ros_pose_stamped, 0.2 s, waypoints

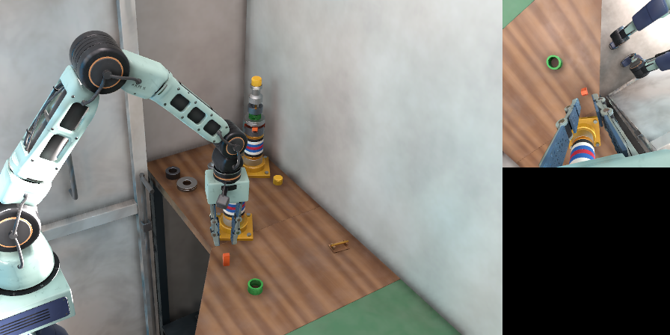R 495 -44 88, -1 0 -100, -93 36 1, 30. Base. Camera -78 -1026 1092, 45 69 -57, 85 -52 4
pose: {position: {x: 0.4949, y: -0.0438, z: 0.0883}, orientation: {x: 0.567, y: -0.824, z: -0.003, w: 0.007}}
gripper: {position: 0.0299}
base: {forward: 0.0000, left: 0.0000, turn_left: 0.000}

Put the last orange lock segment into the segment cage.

pose: {position: {x: 0.4948, y: -0.0446, z: 0.0884}, orientation: {x: 0.566, y: -0.824, z: -0.002, w: 0.007}}
base: {forward: 0.0001, left: 0.0000, turn_left: 0.000}
